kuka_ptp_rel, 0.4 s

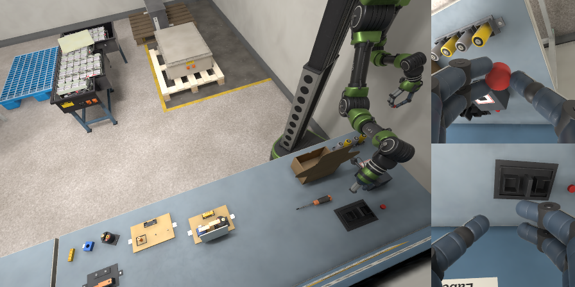R joints 50 30 86 -26 -92 -127, 440 -688 304, 11 5 -99, 29 95 8, 24, tips 0 -21 145, 12 20 147, -12 20 147. L joints -44 -6 126 -25 -97 -103, 371 -41 258, 1 -37 -93, 82 53 -20, 15, tips 0 14 145, 12 -18 147, -12 -18 147. Torso joints 826. Base. Camera 318 -1328 1196, -45 37 -82, 71 70 -7

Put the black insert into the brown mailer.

R: PTP_REL {A1 -0.20, A2 -0.17, A3 0.49, A4 -0.16, A5 -0.28, A6 0.02}
R: GRIP(24.4)
L: PTP_REL {A1 0.35, A2 -0.21, A3 0.19, A4 0.23, A5 0.18, A6 -0.20}
L: GRIP(0.1)
SET_base({forward 0.9, left 6.9, turn_left 0.58})
